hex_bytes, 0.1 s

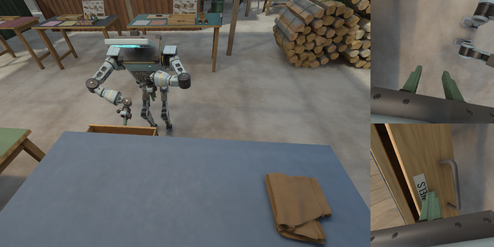R -539 1004 951, -7 56 -83, 5 83 56, 0. L -311 913 1205, 8 99 -7, 9 6 99, 44. Base. Camera 1736, -3 72 69, 100 4 0

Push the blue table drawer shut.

8057AF88D8247FD7FBFF3800800800800800800996800800800
